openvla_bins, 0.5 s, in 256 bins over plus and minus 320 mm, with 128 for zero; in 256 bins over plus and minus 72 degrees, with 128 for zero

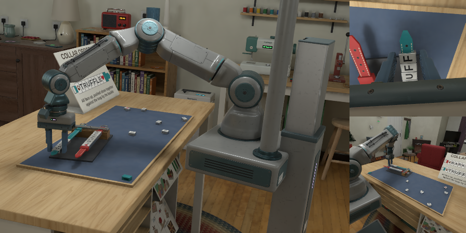R -386 104 1491, -6 95 30, -99 -9 9, 38. Camera 601, 6 -96 -28

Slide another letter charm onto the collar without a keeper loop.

136 100 130 125 158 137 97
